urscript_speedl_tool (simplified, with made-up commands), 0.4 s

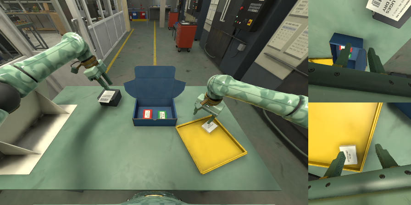R 256 448 325, 0 100 0, -69 0 72, 71. L -249 338 456, 32 95 0, 1 0 100, 40. Base. Head 0 46. Camera 550, 0 72 69, 100 0 0

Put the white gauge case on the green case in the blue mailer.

right: speedl(in_tool([-0.122, -0.118, 0.046, 0.00, -0.01, 0.35]), a=5)
right: rq_move(91)
left: speedl(in_tool([-0.001, 0.000, 0.000, 0.00, 0.00, 0.00]), a=5)
left: rq_move(163)
set_base([0.000, 0.000, 0.000])
set_head([0.00, 0.00])
